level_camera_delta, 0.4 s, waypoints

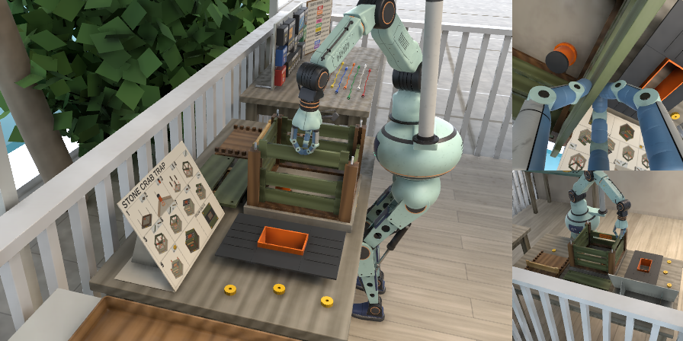R 172 678 1422, -3 100 8, -30 6 -95, 5, tips 0 -16 147, 7 5 144, -4 5 145. Base. Camera 951, 1 47 88, 100 -3 0

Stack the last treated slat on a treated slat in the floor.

R500538500500500500495t500513493i489493493m511490491 B500500500
